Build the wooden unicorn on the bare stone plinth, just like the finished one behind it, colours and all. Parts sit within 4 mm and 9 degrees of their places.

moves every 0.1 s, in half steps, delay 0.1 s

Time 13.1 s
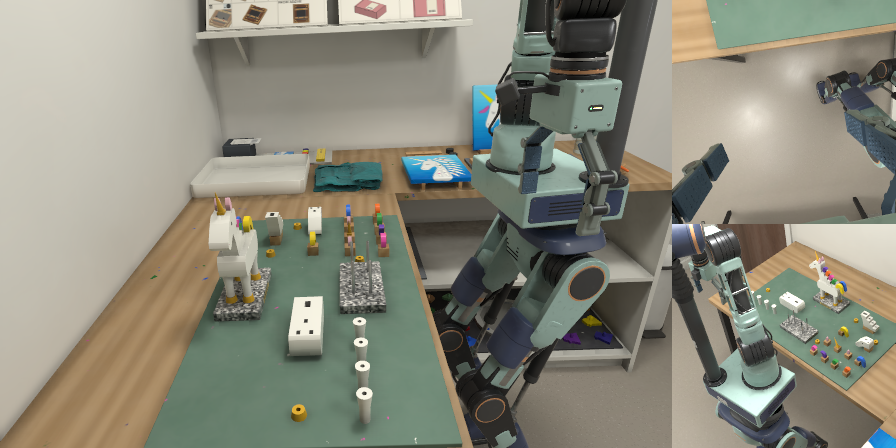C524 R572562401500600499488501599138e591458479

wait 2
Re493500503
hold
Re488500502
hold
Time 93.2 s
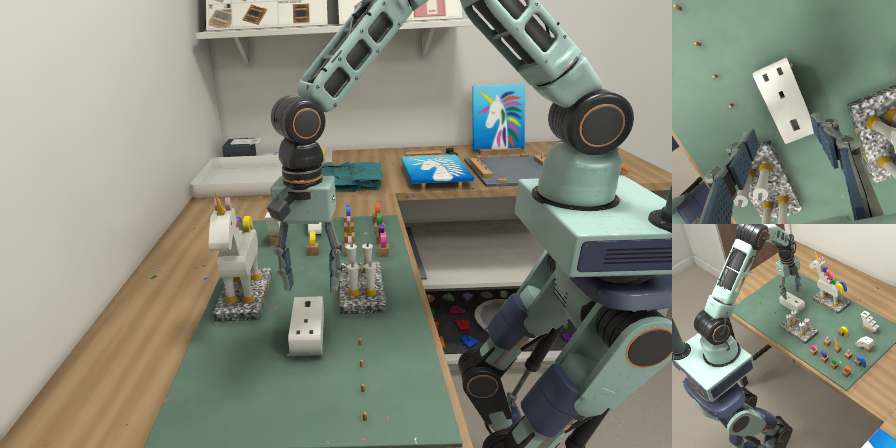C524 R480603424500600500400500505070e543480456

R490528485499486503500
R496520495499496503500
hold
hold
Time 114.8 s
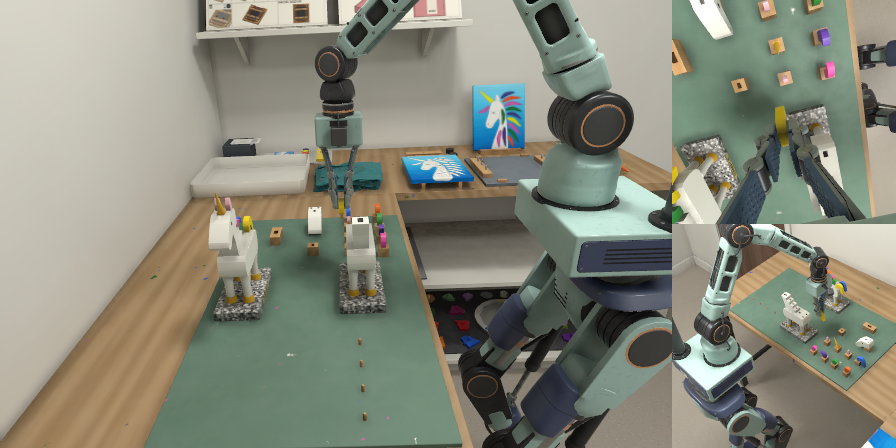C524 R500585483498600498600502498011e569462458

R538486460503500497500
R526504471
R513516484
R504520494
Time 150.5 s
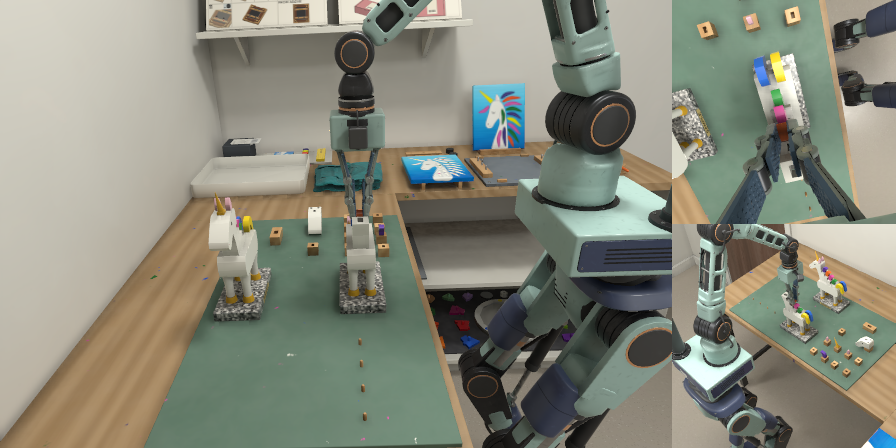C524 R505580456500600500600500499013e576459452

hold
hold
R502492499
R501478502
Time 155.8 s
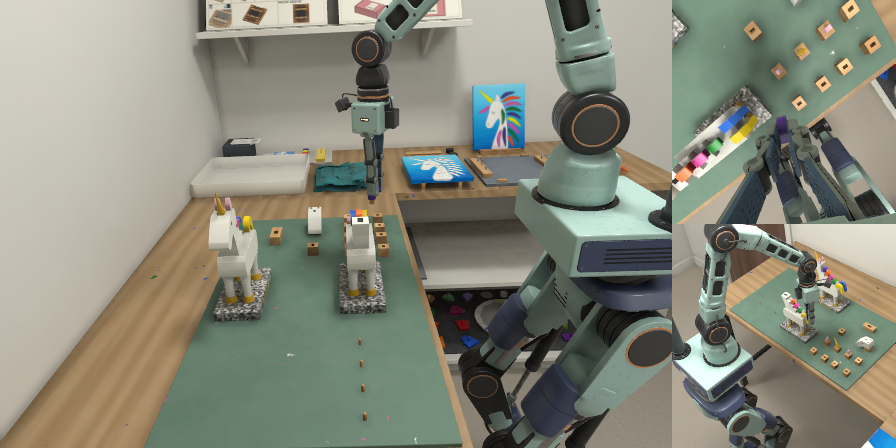C524 R514579486500600500526500596011e581457464

R488474457500434500500
R488474455500432500500
R488474455500434500500
R490474457499434498500
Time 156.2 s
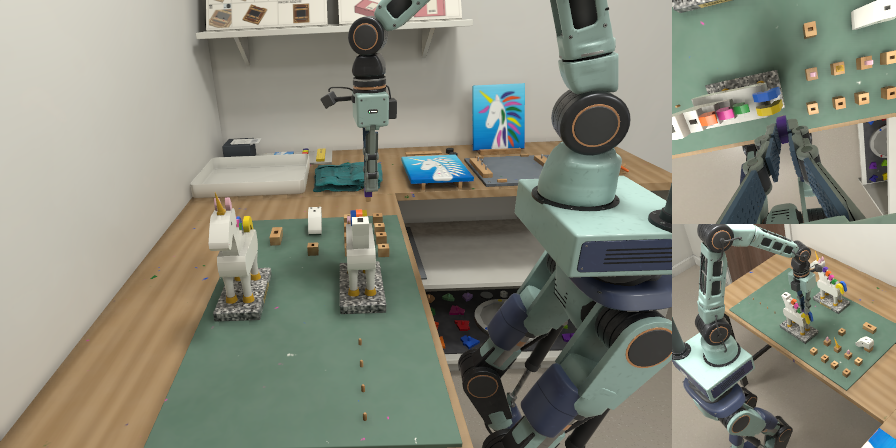C524 R512574477500600500482500598011e584456462

R488478457499434498500
R488478455498432501500
R490480455498432501500
R490480457500434500500
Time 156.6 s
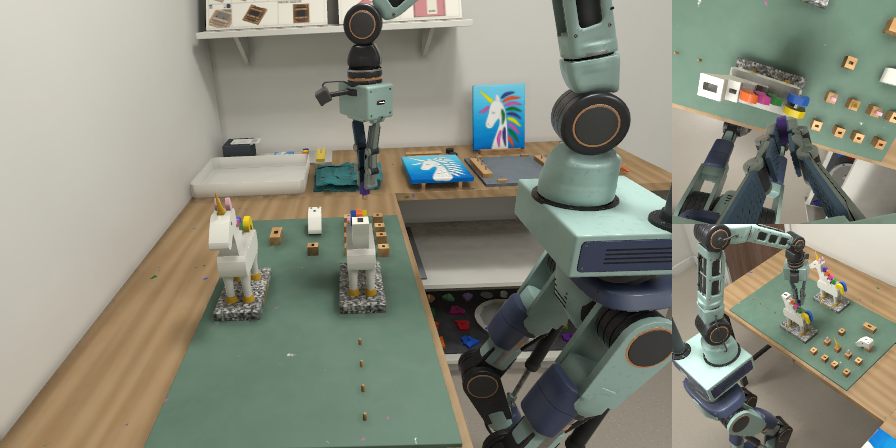C524 R510569468500600500437500578011e586456460

R488482455500432500500
R488486455500432500500
R488492455500432500500
R488496455498434501500
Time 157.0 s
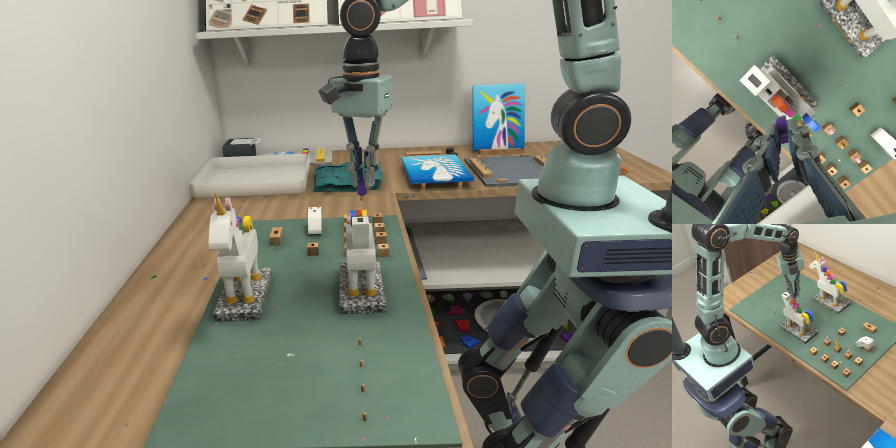C524 R507566458500600501407499537011e585456459

R490508463497442499500
R493520470500456500500
R495528481500472500500
R498528490500486500500
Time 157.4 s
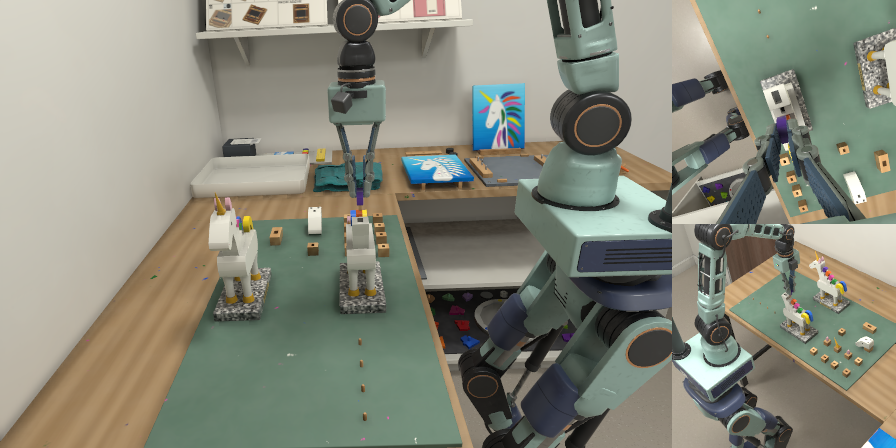C524 R505569452500600501400500504011e581457459

R499522498
hold
hold
hold
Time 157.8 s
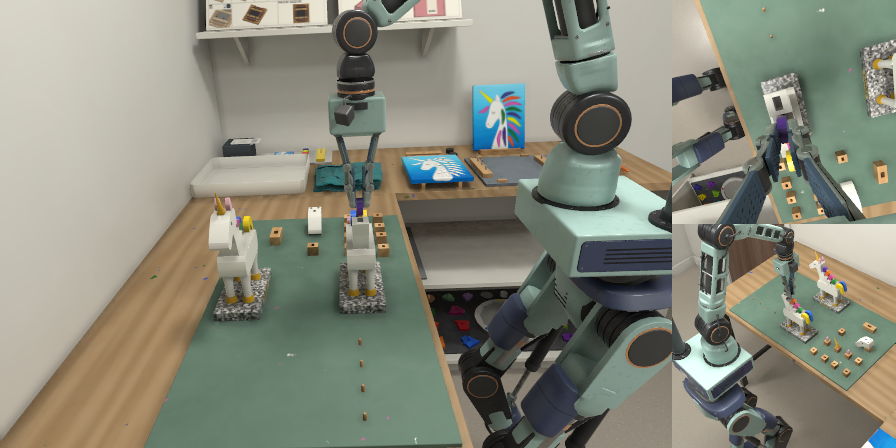C524 R505572451500600500400500502011e580457459

hold
R500500500
R500504500
R499508498500498500500
R499510498
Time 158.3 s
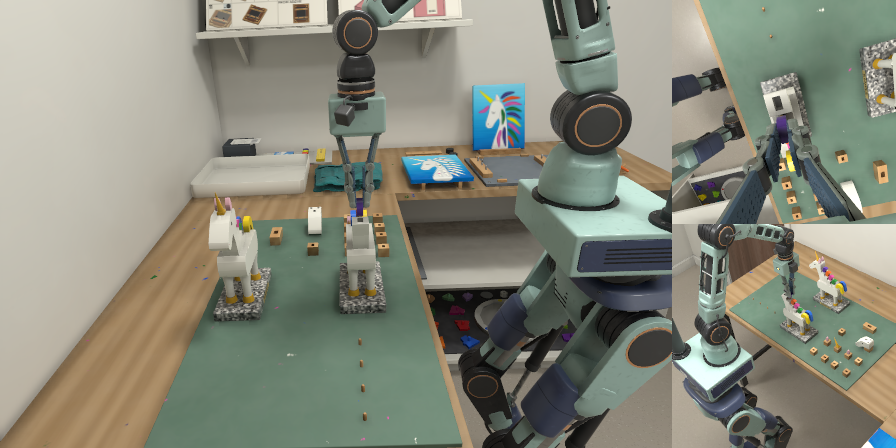C524 R505573451500600500400500502011e579458459

R500508500
R500508500
R500510500
R500510500
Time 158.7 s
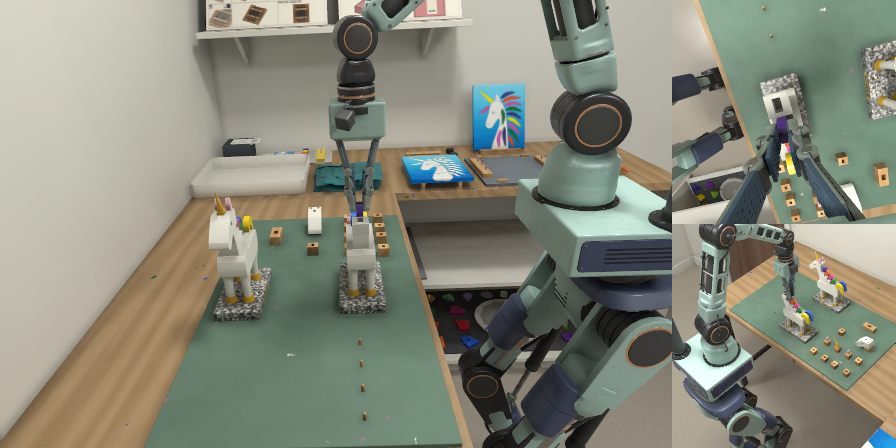C524 R505575451500600500400500501011e578458459

R500510500
R500508500
R500508500
hold
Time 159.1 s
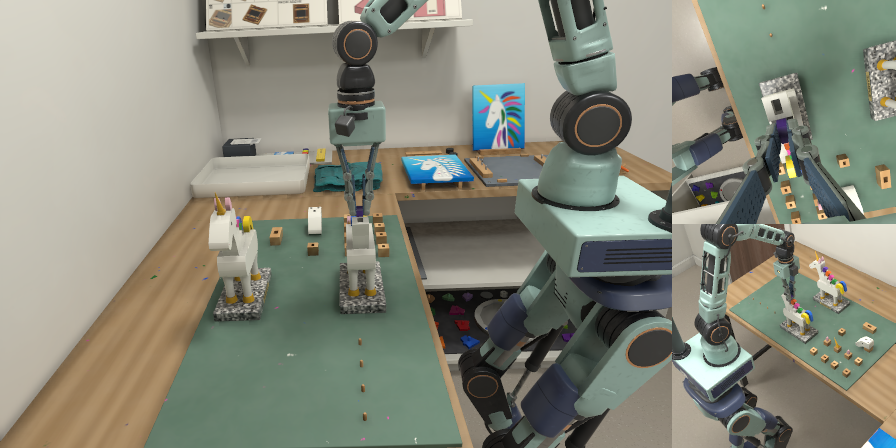C524 R505577451500600501400500501011e577458459

hold
R500500500
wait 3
R500500500500500500513
hold
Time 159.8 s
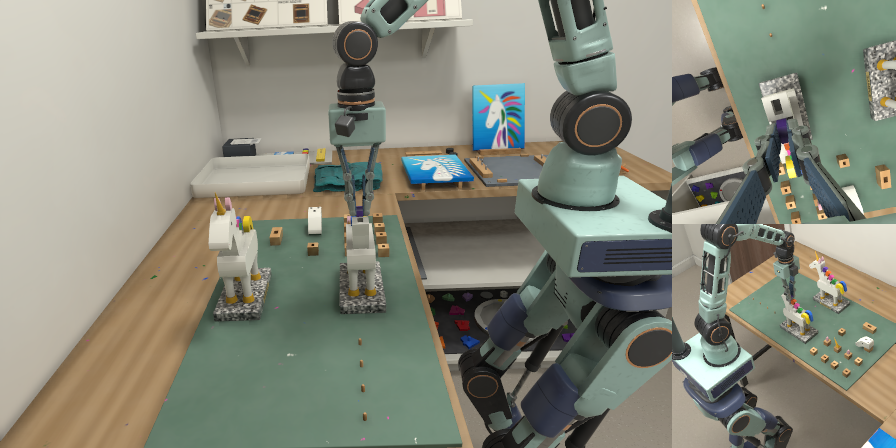C524 R505577451500600500400500501018e578458459

hold
hold
R500496500
R501484502
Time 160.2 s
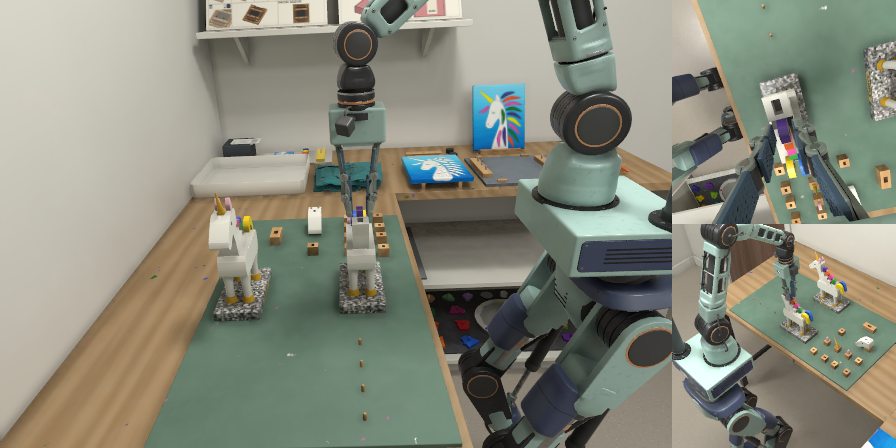C524 R505576451500600500400500501024e578458459

R498474507
R494472517
R489476534
R483486551
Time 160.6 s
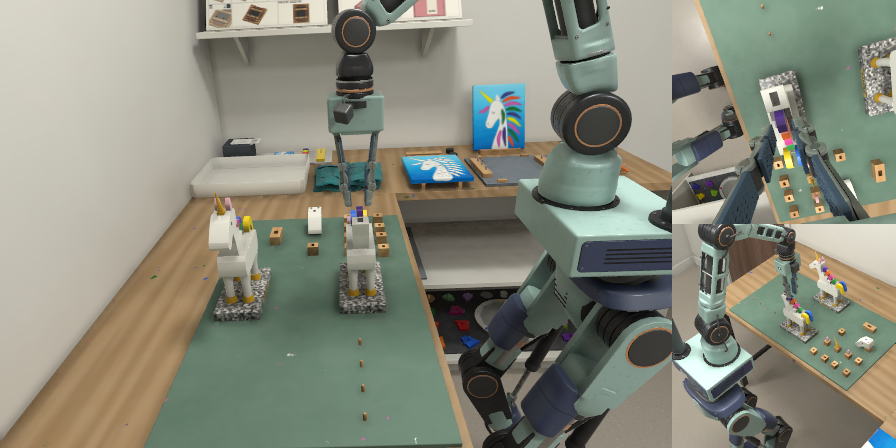C524 R504570457500600500400500501024e580457460

R478500568
R474516580503500501500
R471526590
R470530597
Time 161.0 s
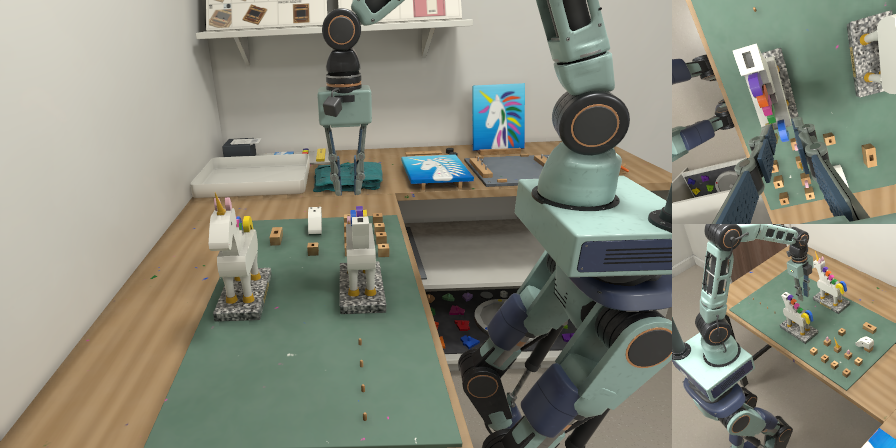C524 R498574474500600501400500501024e575460465

R469530595503500501500
R470532597
R469532595503500501500
R469532599504500500500
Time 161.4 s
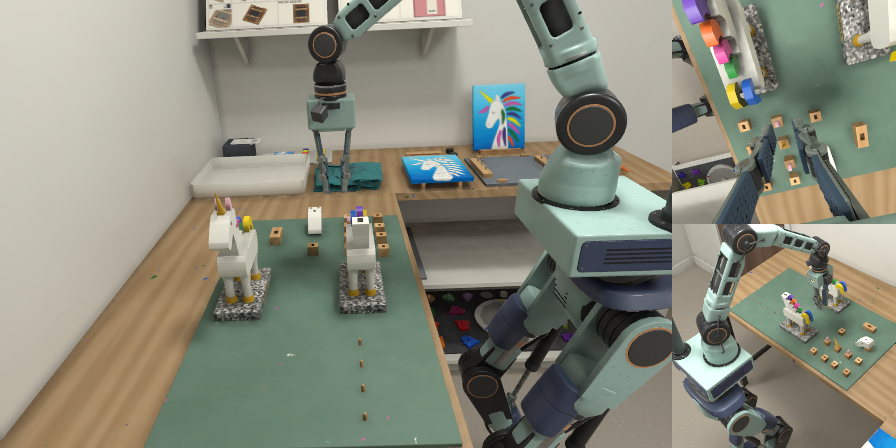C524 R491581495500600502400500501024e565465473

R469532599
R468534597
R470536597503500501500
R469538595
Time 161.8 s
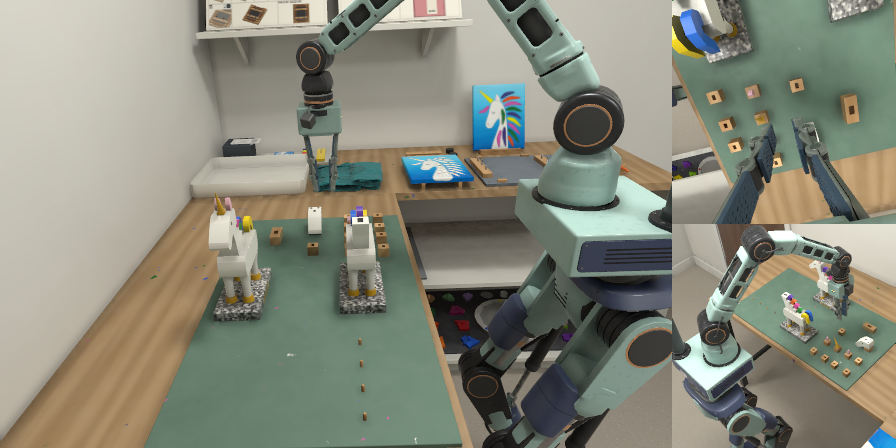C524 R485587514500600504400500501024e556474484

R470540586
R474544580503500503500
R479544565
R484540544503500501500
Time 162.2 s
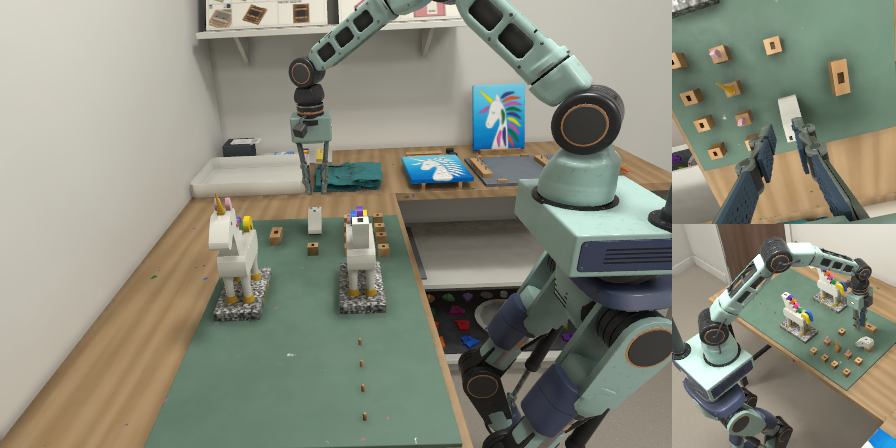C524 R480597532500600505400500501024e549485493

R490540529
R494534513503500501500
R499524503
R499510498
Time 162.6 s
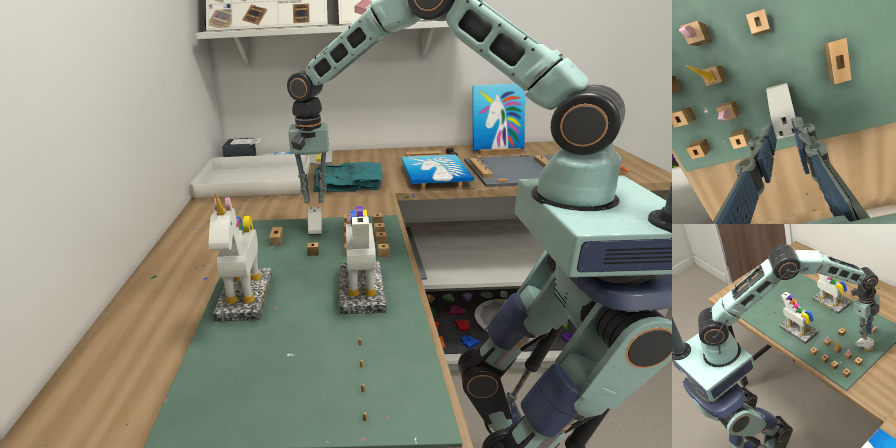C524 R479604535500600506400500501024e546490496

hold
hold
R500500500500500500524
hold
hold
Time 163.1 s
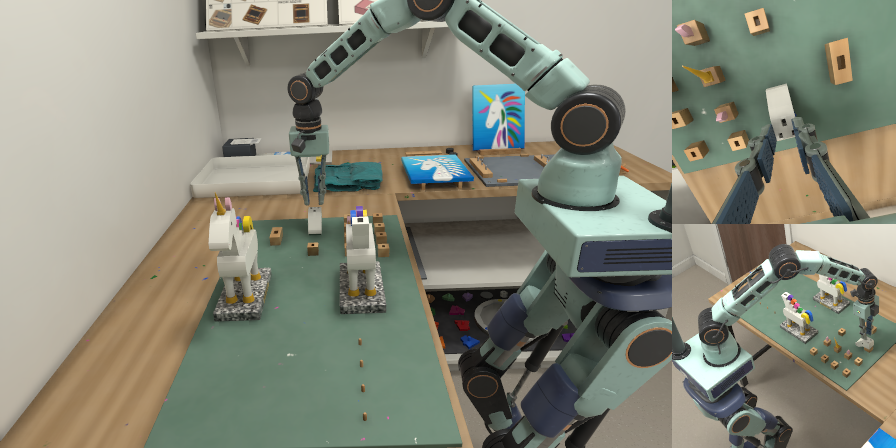C524 R479604535499600506400499501030e546490496

hold
hold
R500514500
R500530500
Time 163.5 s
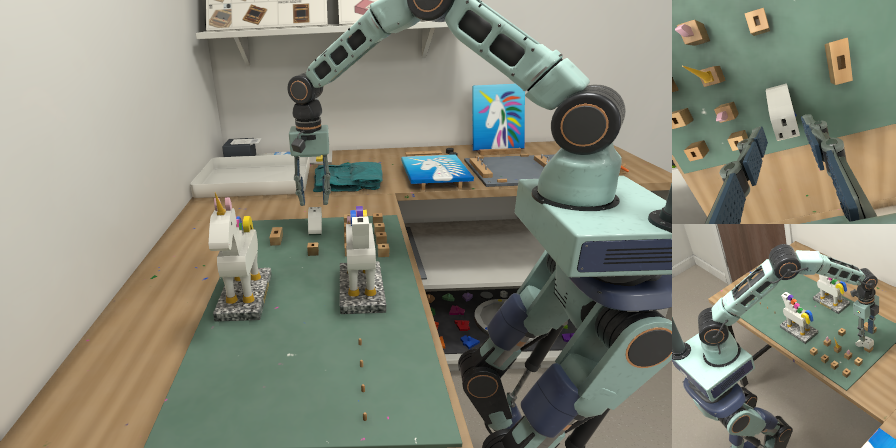C524 R479604535499600506400499501048e546491496

R500544500
R500548500
R500538500
R500526500
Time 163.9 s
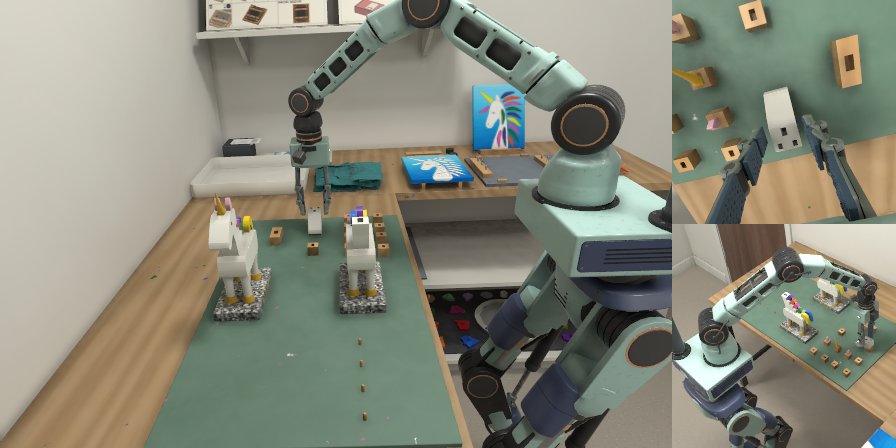C524 R479614535500600506400500501048e543496498

R500512500
hold
hold
hold
R500500500500500500478
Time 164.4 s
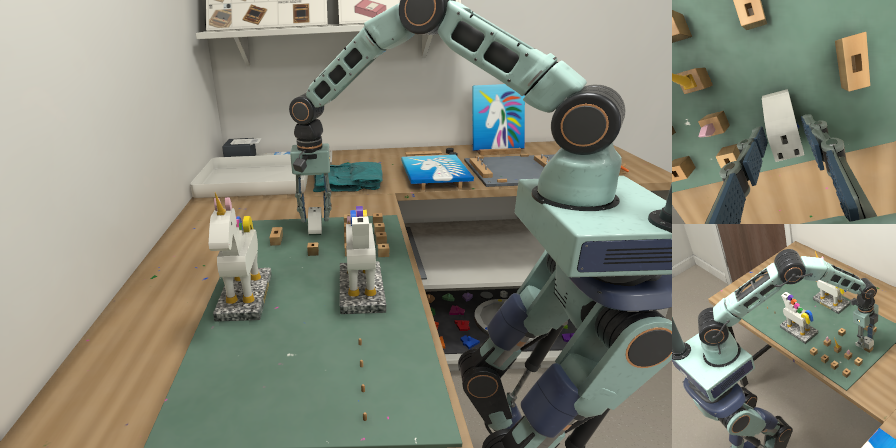C524 R479616535499600506400499501048e543496498

hold
hold
hold
hold
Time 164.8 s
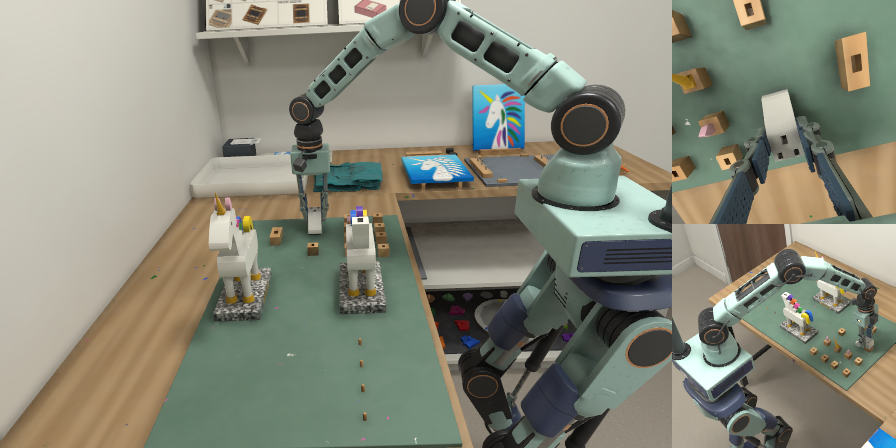C524 R478616535499600506400499501033e543496498

hold
R500496500
R500482500
R501466497
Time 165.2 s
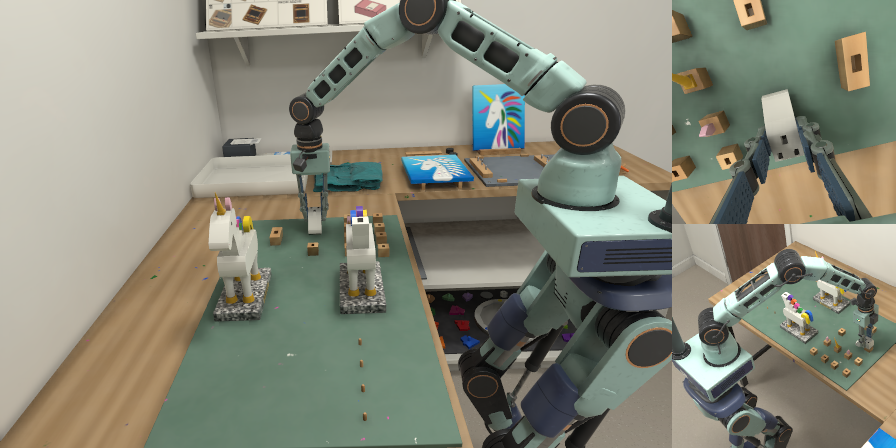C524 R478613535499600506400499501033e543495498

R502452495
R504446488
R505444474
R511446460
